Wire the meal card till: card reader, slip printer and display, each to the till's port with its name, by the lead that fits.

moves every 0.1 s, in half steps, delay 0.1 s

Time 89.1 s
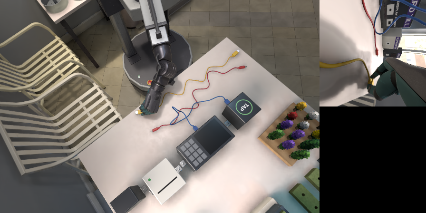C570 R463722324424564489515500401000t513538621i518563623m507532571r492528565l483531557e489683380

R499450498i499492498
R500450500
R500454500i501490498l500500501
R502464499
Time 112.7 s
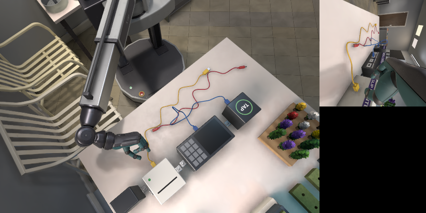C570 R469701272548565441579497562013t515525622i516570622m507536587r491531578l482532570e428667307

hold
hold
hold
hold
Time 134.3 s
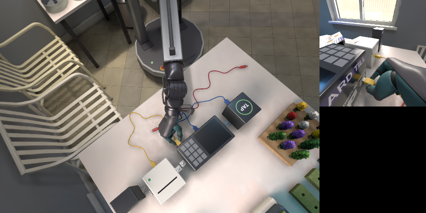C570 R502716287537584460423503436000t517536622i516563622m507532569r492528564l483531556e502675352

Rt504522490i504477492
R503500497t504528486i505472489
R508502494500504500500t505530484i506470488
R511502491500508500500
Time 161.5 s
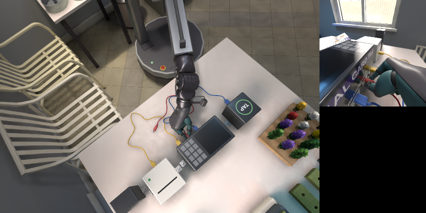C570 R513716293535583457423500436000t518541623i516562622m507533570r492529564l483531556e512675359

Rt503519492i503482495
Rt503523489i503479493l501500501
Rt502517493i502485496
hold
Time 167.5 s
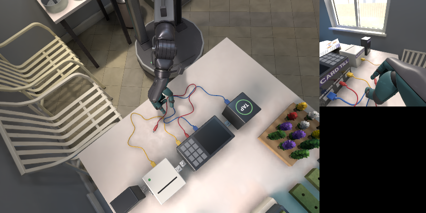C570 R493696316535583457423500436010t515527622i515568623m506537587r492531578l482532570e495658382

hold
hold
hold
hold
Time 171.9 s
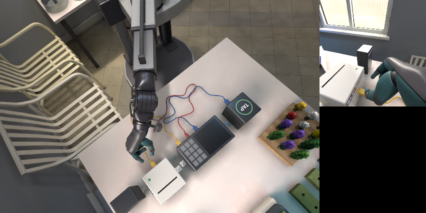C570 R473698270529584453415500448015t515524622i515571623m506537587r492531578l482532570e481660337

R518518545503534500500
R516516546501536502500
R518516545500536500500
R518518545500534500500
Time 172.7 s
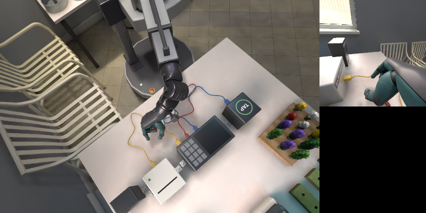C570 R479705291501584445400500499016t515523622i515572623m506537587r492531578l482532570e502666346

R517518543500536500500
R518520542503536500500
R518520542503536500500
R517518540502534499500
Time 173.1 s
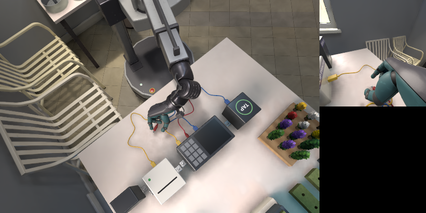C570 R482709301486583447403500526016t515523622i515572623m506537587r492531578l482532570e511670347

R513514536503530497500
R513512528504524499500
R509510521503518500500
R505506509502510499500
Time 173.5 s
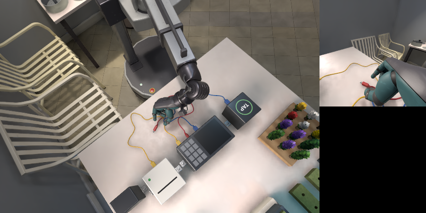C570 R485712309475584451411500545016t515523622i515572623m506537587r492531578l482532570e515672347

R501504502502504499500
hold
hold
hold
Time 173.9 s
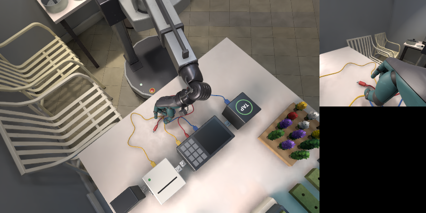C570 R485712310474584452412500548016t515523622i515572623m506537587r492531578l482532570e516672346

hold
hold
R500502497
hold
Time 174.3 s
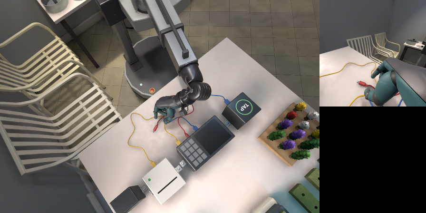C570 R485712310474584452412500548016t515523622i515572623m506537587r492531578l482532570e516672346

hold
R499500498
hold
hold
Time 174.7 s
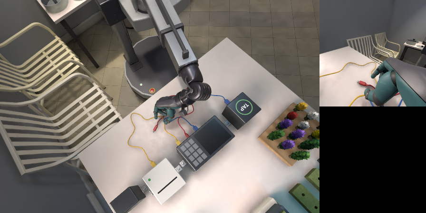C570 R485713309474584452412500548016t515523622i515572623m506537587r492531578l482532570e515672346

R491508492t500503500
R482516484500502500500t500505500i500496500
R474524477500504500500
R471528477500504500500i500495500
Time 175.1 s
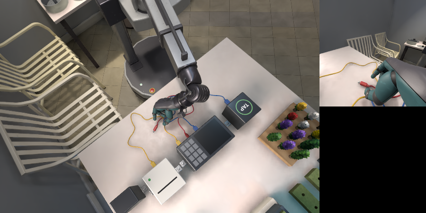C570 R482715307473584453413500549012t515526622i515570623m506537587r492531578l482532570e513675343

R481532482t501507498i501494499m500499499r500500499
R491532492t500501500i500499500m500499500
R497526497
R499520498m500500501
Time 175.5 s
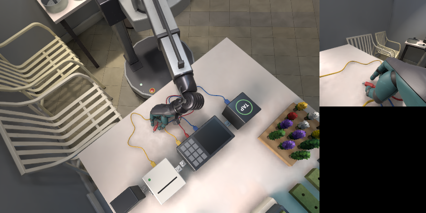C570 R479722304473584453413500550005t515531622i515565623m506536586r492531578l482532570e511680340

R500512500
hold
hold
Rt498499500
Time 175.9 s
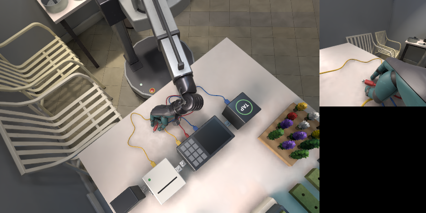C570 R479724304473584453413500550007t516529622i515567623m506536587r492531578l482532570e511681340

hold
hold
Rt497498500
hold
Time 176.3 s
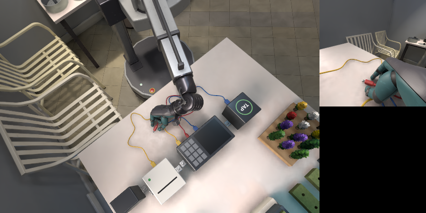C570 R479724304473584453413500550007t516529622i515567623m506536587r492531578l482532570e510681340

Rt497500500i500498500
Rt499504500i501495499
Ri501495499
Rt499504500
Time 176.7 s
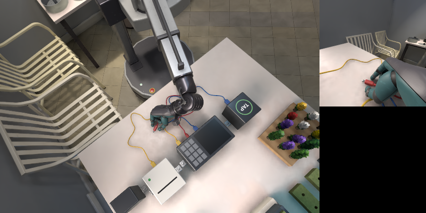C570 R479724304473584453413500550005t516530622i516564622m506536587r492531578l482532570e511681340

Rt499504500i500502500
Rt499504500i499503501
Rt499504500i499504501
Rt499504500
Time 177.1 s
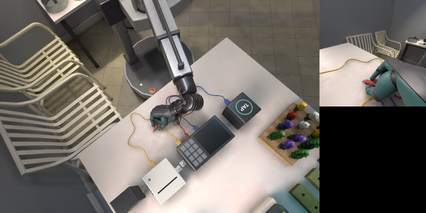C570 R479724304473584453413500550001t516534622i516564622m506536587r492531578l482532570e511681340

Rt498504500i500498500
Rt499505500i501495500
hold
Rt499505499i501495499
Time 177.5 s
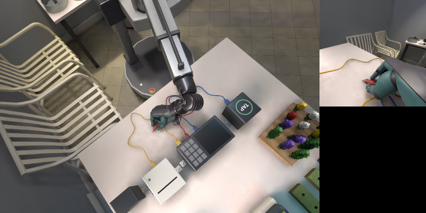C570 R479724304473584453413500550000t517538622i516563622m506536587r492531578l482532570e511681340

Rt499505497i500495499m500500499
Rt500512494i502489497m500499496r500499496l501499497
Rt500516493i502485496m500498496l502499496
Rt500510496i502490498m500498496r500499496
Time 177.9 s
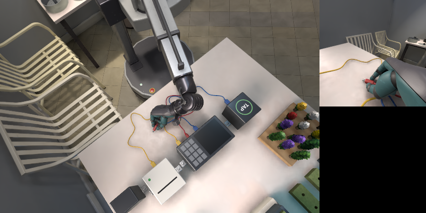C570 R479724304473584453413500550000t517539621i516562622m506536585r492531576l482532569e511682340

Rt500507498i501493499m500498496r500499496l502500496
Rm500498496r500499496l501499496
Rm500498496r500499496
Rm500499496r500499496l501499496
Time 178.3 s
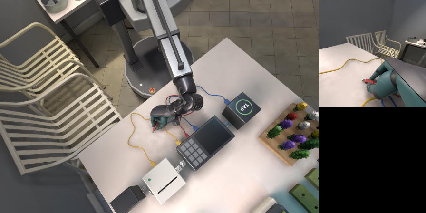C570 R479724304473584453413500550000t517539622i516562622m506534581r492529572l483531563e510682340

Rm500499496r500499496
Rm501499496r500499496
Rm501499496r500500496l500501498
Rm500499496
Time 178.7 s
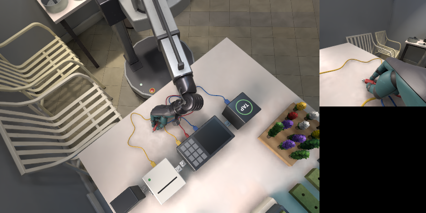C570 R479724304473584453413500550000t517539622i516562622m507533577r492528568l484530560e511682340

Rt500508497r500500497
R500490497t500510496i501491498m500500497r500500497l500500499
R500474497m500500497
R496456495500498500500r500500497
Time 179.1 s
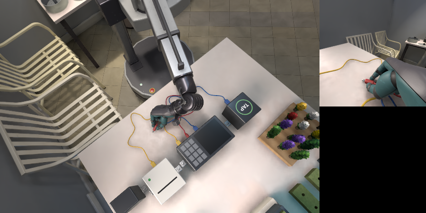C570 R479722304473584453413500550000t516539622i516561622m507532573r492528566l483531558e511679340

R490442488500494500500t501510496i501491498m500500497
R479448473500484500500
R468466457498472501500t501511496i501490498
R460484447498466501500t502513495i502488497
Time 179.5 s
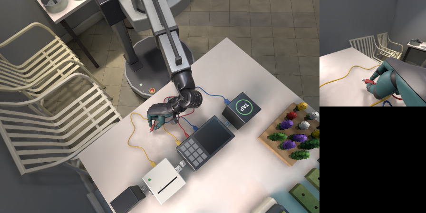C570 R476711300478584451409500542000t516539622i516561622m507532570r492528564l483531557e505670339

R458494444500466500500t502516493i502485496
R456498445498464501500t502518492i503483495
R458500444498464501500t502520490i503481494
R458500444498464501500t503523489i504479493
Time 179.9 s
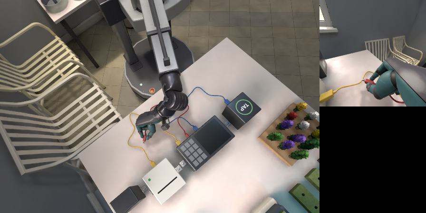C570 R467710288491584447401500516000t517539622i516561622m507532570r492528564l483531557e493670337

R456498443498464501500
R455498444499464498500t502522489i503478492
R456498443499464498500
R456498443498464501500
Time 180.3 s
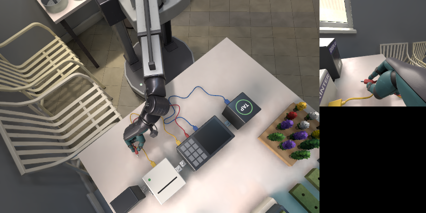C570 R458710275506584447401501489000t515540621i519561622m507532570r492528564l483531557e478669332

R456500443498464501500t505521489
R456500443498464501500
R456500443497464500500
R458500441499464498500
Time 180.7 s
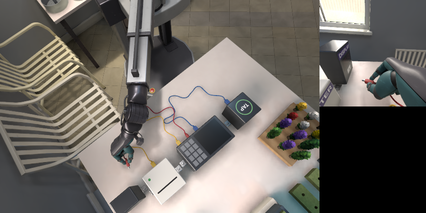C570 R449709262520584450407500462000t517540621i517561622m507532570r492528564l483531557e462669325

R458500441500466500500
R468512444498470501500
R483526447497476500500
R496530460499486498500
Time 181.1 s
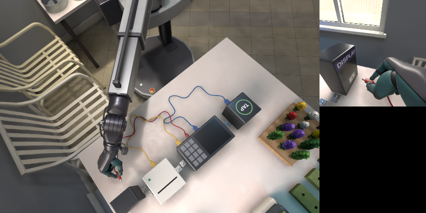C570 R441711250532584456419500441000t518540621i516561622m507532570r492528564l483531557e448672314

R504528476500494500500
R507520489t501516493i502482494l501500500
Rt500509496i501489497
Rt500508497i501491498
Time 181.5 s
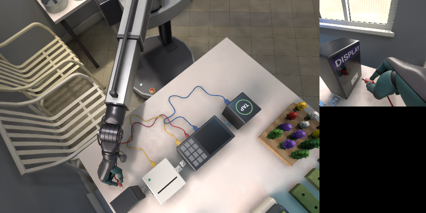C570 R442716246534584458422500437000t518540621i516561622m507532570r492528564l483531557e448675311

hold
hold
R502500499
hold
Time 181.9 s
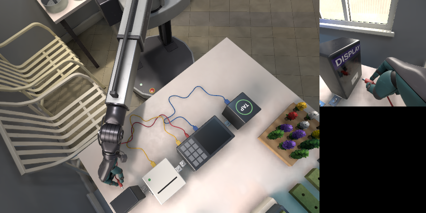C570 R442716246534584458422500437000t518539622i516561622m507532570r492528564l483531556e448675311

R503500500
hold
hold
R502498499
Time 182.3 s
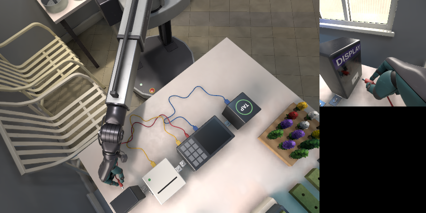C570 R442716246534584458422500437000t518539622i516561622m507532570r492528564l483531556e448675311

hold
hold
hold
hold
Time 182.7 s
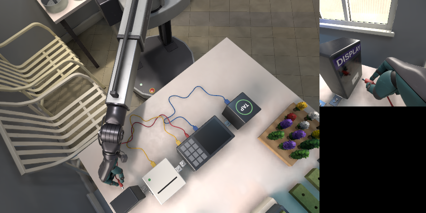C570 R442716246534584458422500437000t518539622i516561622m507532570r492528564l483531556e448675311

hold
hold
hold
hold
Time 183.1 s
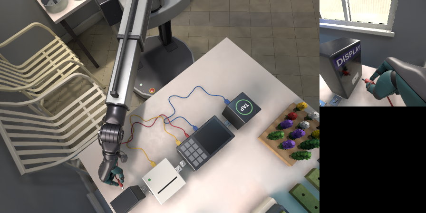C570 R442716246534584458422500437000t518539622i516561622m507532570r492528564l483531556e448675311

R505500496500496500500
R508500491500492500500
R511500488500490500500
R513500487500492500500
